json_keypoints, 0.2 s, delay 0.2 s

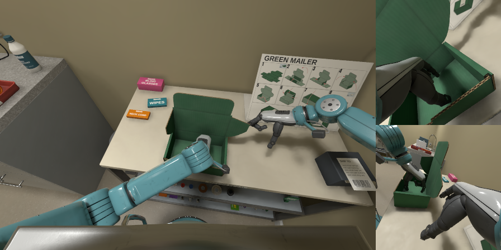R 425 -252 126, -23 35 -91, 62 77 14, 71, tips 15 -12 123, 15 104 124, 6 44 74. L 394 -62 37, 0 -1 -100, -98 19 0, 40, tips 15 -9 125, 15 -85 126, 6 -44 74. Base. Head 0 54. Camera 119 0 623, 58 0 -81, 0 -100 0
{"right": {"points": [452.4, -293.6, 234.6, 396.6, -286.6, 119.3, 452.7, -216.5, 132.1], "thumb": [15.3, -11.8, 122.7], "index": [15.3, 104.0, 124.3], "middle": [6.5, 43.8, 74.2]}, "left": {"points": [394.3, -60.8, 156.9, 365.0, -55.9, 36.8, 423.8, -67.3, 37.0], "thumb": [15.0, -9.4, 124.7], "index": [15.0, -84.7, 125.6], "middle": [6.4, -44.0, 74.2]}, "base": [0.0, 0.0, 0.000], "head": [-0.001, 0.950]}

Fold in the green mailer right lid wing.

{"right": {"points": [450.3, -292.1, 234.1, 392.0, -285.5, 120.1, 447.6, -215.0, 131.7], "thumb": [15.4, -11.9, 122.6], "index": [15.3, 105.7, 123.5], "middle": [5.7, 43.1, 73.5]}, "left": {"points": [393.5, -61.7, 142.7, 359.8, -56.0, 22.7, 427.5, -68.8, 22.8], "thumb": [15.0, -3.4, 124.7], "index": [15.0, -90.2, 125.6], "middle": [6.4, -44.0, 74.3]}, "base": [-0.1, 0.0, 0.000]}
